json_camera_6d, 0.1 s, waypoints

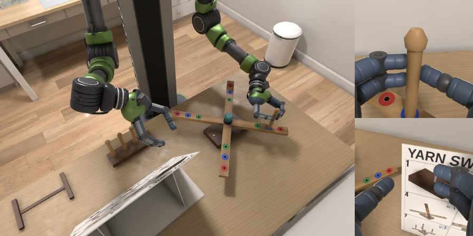R -35 45 686, 71 68 17, -54 68 -49, 47, tips 0 -33 146, 12 31 146, -12 32 147. L 370 5 902, 38 78 -49, -92 34 -17, 8, tips 0 13 129, 12 -13 130, -12 -13 130. Base. Camera 874, -4 -60 -80
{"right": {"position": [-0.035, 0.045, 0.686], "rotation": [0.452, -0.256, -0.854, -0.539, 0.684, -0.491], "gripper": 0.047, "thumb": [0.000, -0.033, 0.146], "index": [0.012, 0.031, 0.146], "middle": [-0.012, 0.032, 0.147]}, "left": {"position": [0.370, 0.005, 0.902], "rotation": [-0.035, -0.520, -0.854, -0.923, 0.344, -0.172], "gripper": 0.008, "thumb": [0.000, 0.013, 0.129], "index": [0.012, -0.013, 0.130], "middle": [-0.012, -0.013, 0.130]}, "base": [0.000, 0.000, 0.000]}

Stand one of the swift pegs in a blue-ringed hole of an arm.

{"right": {"position": [-0.035, 0.046, 0.686], "rotation": [0.452, -0.256, -0.855, -0.539, 0.685, -0.490], "gripper": 0.047, "thumb": [0.000, -0.032, 0.146], "index": [0.012, 0.031, 0.146], "middle": [-0.012, 0.032, 0.146]}, "left": {"position": [0.370, 0.004, 0.900], "rotation": [-0.032, -0.518, -0.855, -0.923, 0.343, -0.173], "gripper": 0.000, "thumb": [0.000, 0.004, 0.124], "index": [0.012, -0.006, 0.126], "middle": [-0.012, -0.006, 0.126]}, "base": [0.000, 0.000, 0.000]}
